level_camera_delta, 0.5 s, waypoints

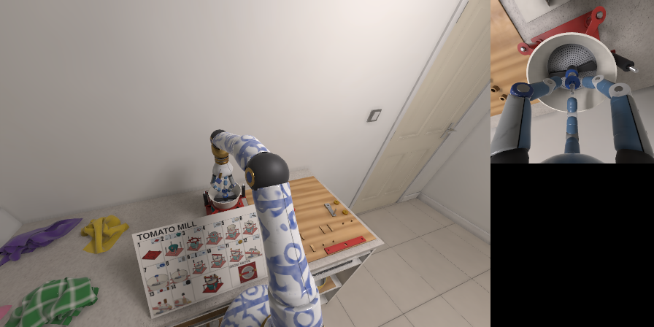R -99 535 573, 0 100 0, -83 -1 55, 37, tips 0 -27 147, 23 13 147, -23 13 146. Base. Camera 1621, 0 57 82, 100 0 0

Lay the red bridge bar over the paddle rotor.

R500465500500500500501t500501499i500500500m500500500 B500500500
